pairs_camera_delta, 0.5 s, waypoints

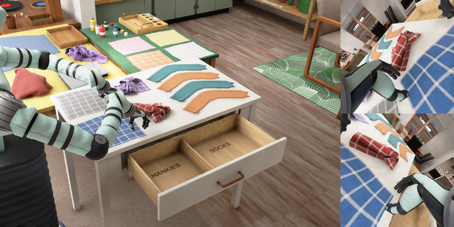R -141 63 1646, -2 84 55, 84 -29 46, 40, tips 13 13 104, 18 66 105, 4 65 105. L -261 -33 1793, -3 84 55, -84 27 -46, 40, tips 12 -13 104, 18 -65 105, 4 -66 105. Base. Camera 1853, 2 -84 -55

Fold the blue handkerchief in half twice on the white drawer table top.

R: position x=-1 y=+22 z=+16 rotation rx=+0.1 ry=+0.1 rz=-0.1 grip=+1 thumb thumb_x=+0 thumb_y=+0 thumb_z=+0 index index_x=+0 index_y=+0 index_z=-1 middle middle_x=+0 middle_y=+0 middle_z=+0 | L: position x=-2 y=+25 z=+15 rotation rx=+0.0 ry=+0.1 rz=-0.2 grip=+1 thumb thumb_x=+0 thumb_y=+0 thumb_z=+0 index index_x=+0 index_y=+0 index_z=+0 middle middle_x=+0 middle_y=+1 middle_z=+0 | base forward=+0 left=+0 turn_left=+0.0
